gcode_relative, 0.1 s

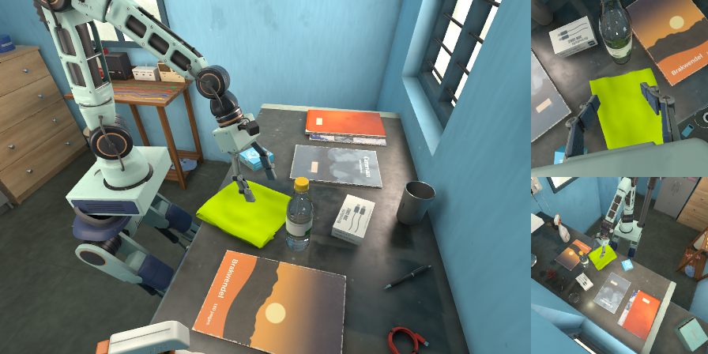R 463 -108 124, 35 -20 -91, -50 -87 0, 90. Base. Camera 525 -654 614, -7 76 -64, 100 6 -3

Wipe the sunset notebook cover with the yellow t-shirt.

G91 G1 X1.4 Y-0.7 Z-17.9
